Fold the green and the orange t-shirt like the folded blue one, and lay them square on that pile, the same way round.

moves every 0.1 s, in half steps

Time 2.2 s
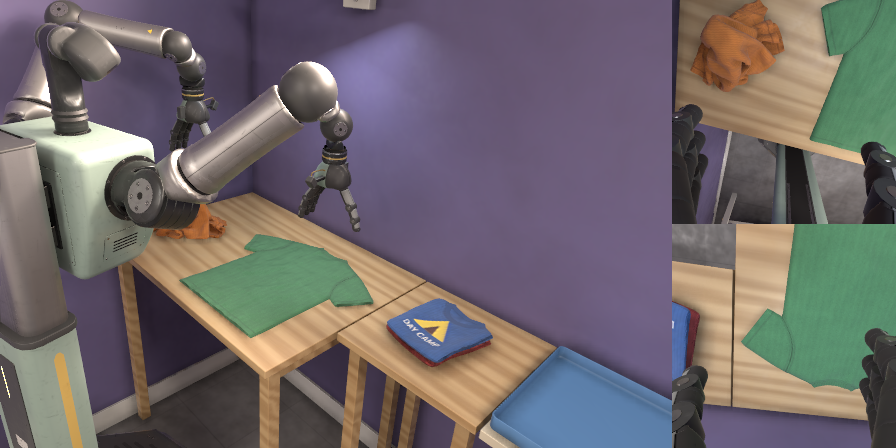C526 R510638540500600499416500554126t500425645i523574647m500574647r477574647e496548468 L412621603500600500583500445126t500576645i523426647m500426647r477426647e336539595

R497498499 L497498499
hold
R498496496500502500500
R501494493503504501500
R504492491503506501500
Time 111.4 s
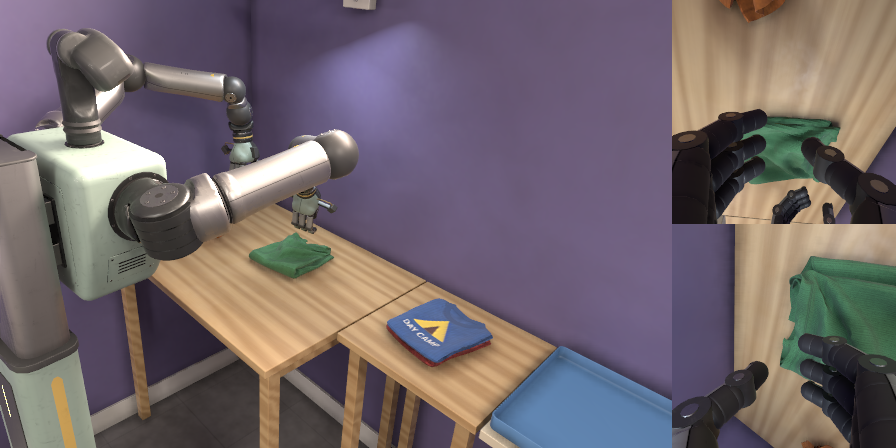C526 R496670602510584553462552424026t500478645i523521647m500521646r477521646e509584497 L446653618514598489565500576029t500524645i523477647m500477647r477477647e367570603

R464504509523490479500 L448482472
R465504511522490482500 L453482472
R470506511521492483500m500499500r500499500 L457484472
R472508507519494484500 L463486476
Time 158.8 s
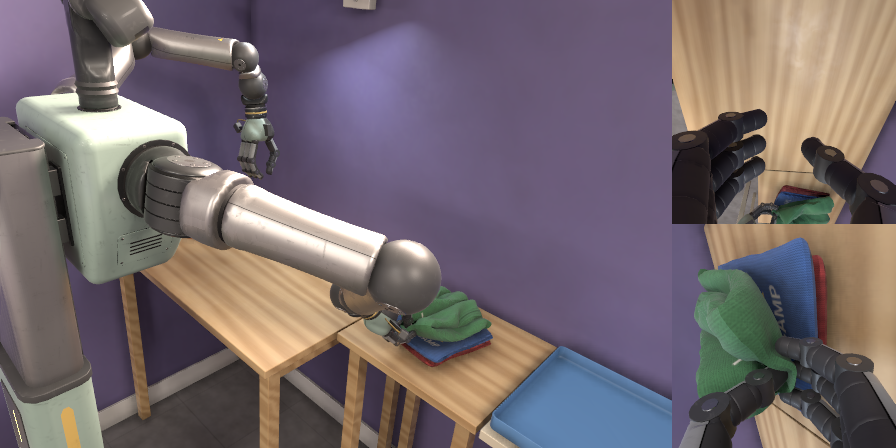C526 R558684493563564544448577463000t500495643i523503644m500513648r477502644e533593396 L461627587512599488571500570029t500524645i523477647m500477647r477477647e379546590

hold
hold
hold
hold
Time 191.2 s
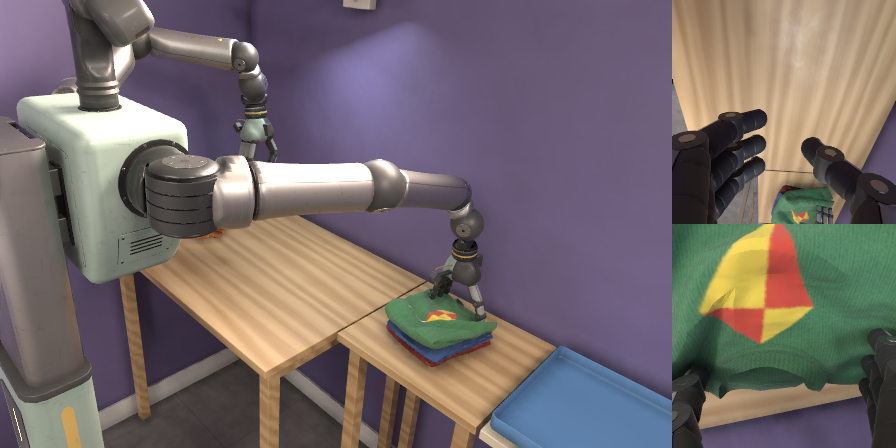C526 R594683516509599505449500586126t500427646i523577646m500574647r477574647e529589468 L461627588512599488571500570029t500524645i523477647m500477647r477477647e378546590

Rt500502501
hold
Rt500501501i500499500
hold
Ri500498500
hold
Rt500499500
Ri500499500
Rt500498499
R493500495
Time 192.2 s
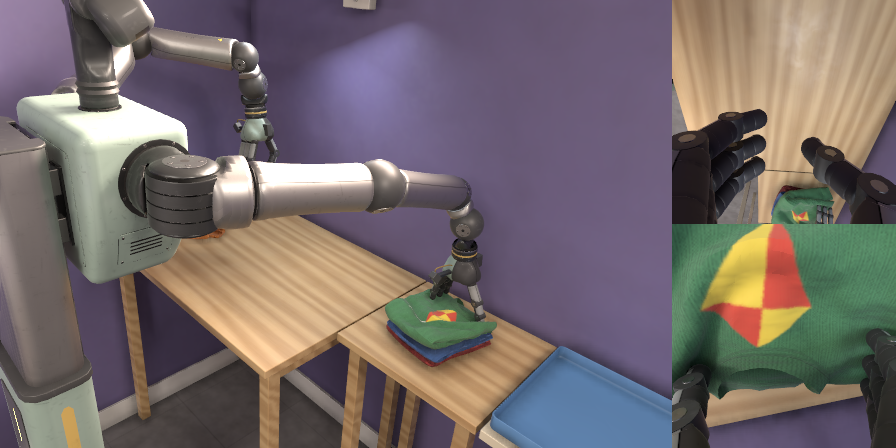C526 R594684516509599505449500586126t500427646i523574646m500574647r477574647e529589468 L461627588512599488571500570029t500524645i523477647m500477647r477477647e378546590

Rt500498499i500499500
R495498494t500497499
Rt500497499
Rt500498499
Rt500499499
Rt500499499
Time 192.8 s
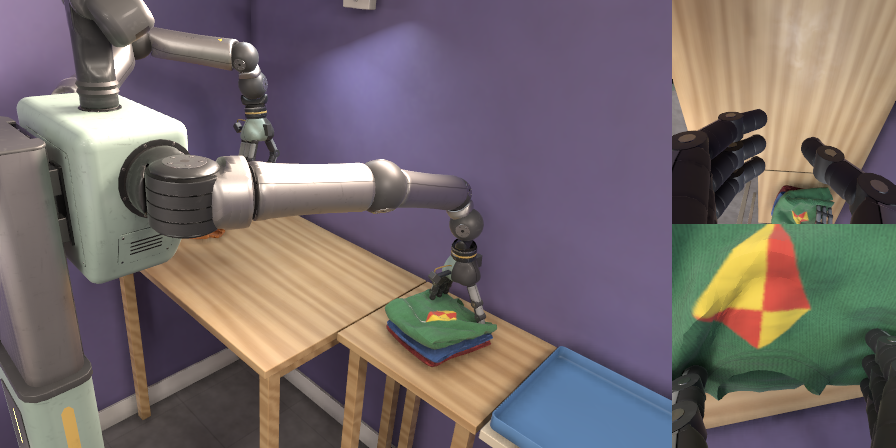C526 R594684516509599505449500586126t500424645i523574646m500574647r477574647e530588467 L461627588512599488571500570029t500524645i523477647m500477647r477477647e378546590

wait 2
Rt500499499
hold
R496496496
R496492496t500500501
R496484496
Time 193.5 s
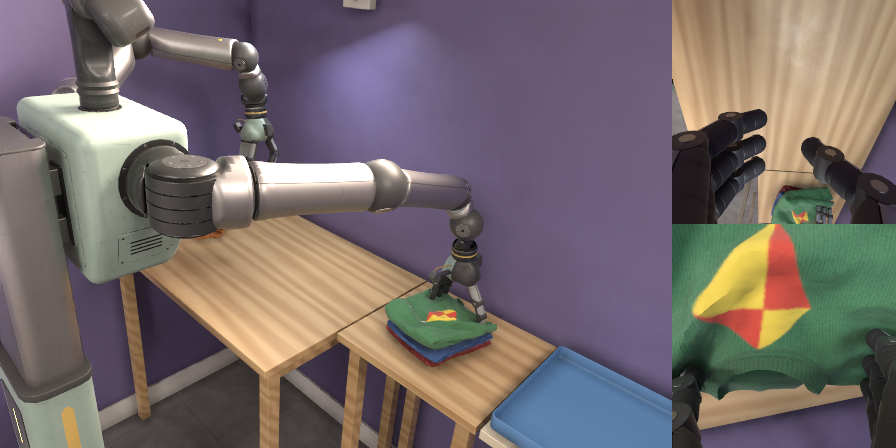C526 R594683516509599505449500586126t500423644i523574646m500574647r477574647e530588467 L461627588512599488571500570029t500524645i523477647m500477647r477477647e378546590

R496476496t500501501
R496468496
R496462497e501476502
R496460497
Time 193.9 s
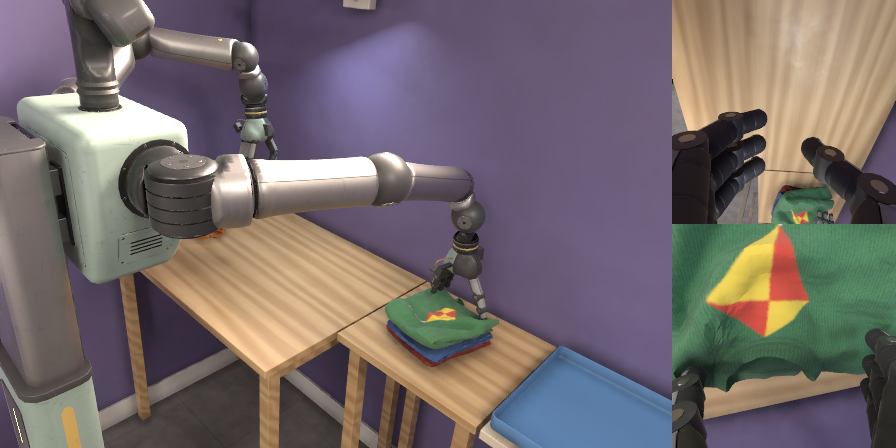C526 R594677515509599505449500586126t500424645i523574646m500574647r477574647e532583465 L461627588512599488571500570029t500524645i523477647m500477647r477477647e378546590

R496460497
R496464496
R496468496
R494470496t500502500i500499500m500499500r500499500
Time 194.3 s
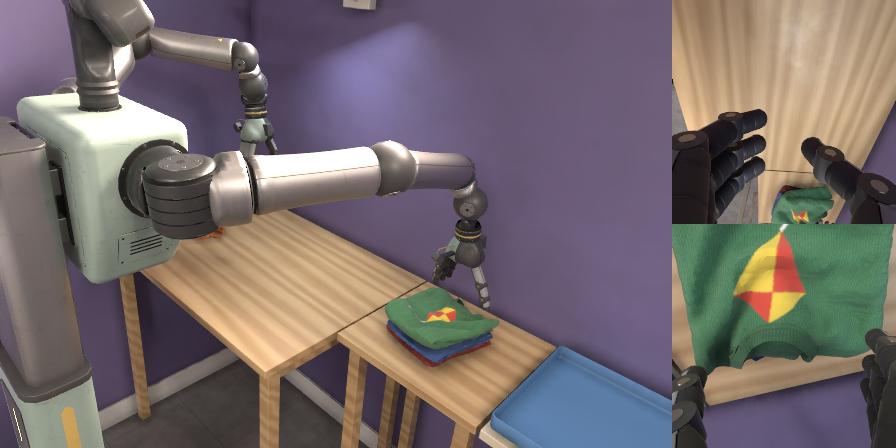C526 R594670515509599505449500586126t500424645i523574646m500574647r477574647e532578463 L461627588512599488571500570029t500524645i523477647m500477647r477477647e378546590

R488476495t500505502i500497501m500498501r500497501
R483476488t500501500i500498500m500499500r500499500
R476478483499500503500t500503499i500496500m500497499r500496499
R469480478t500503499i500495500m500496500
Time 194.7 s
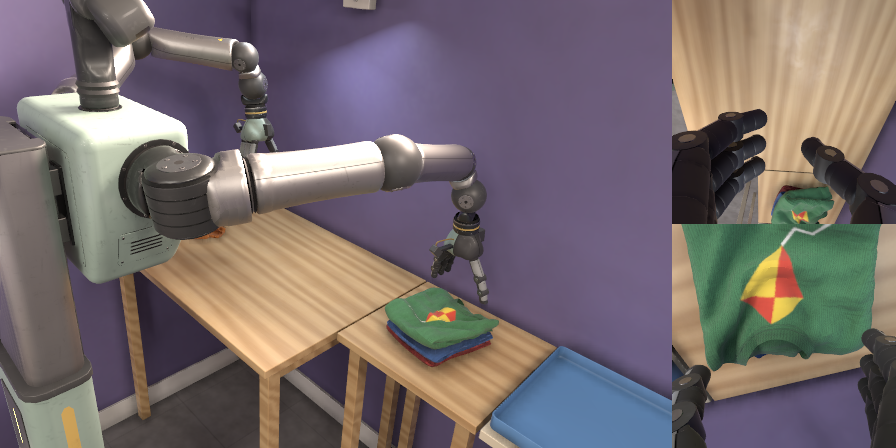C526 R591665514508600505448500586126t500427646i523570647m500571647r477572647e534573458 L461627588512599488571500570029t500524645i523477647m500477647r477477647e378546590

R461480475497498504500t500503499m500496500r500496500
R457480472498498505500t500503500i500495500m500496500r500495500
R453480472498498505500t500504500m500496500r500495500
R451482469496500506500i500496500m500496500r500495500
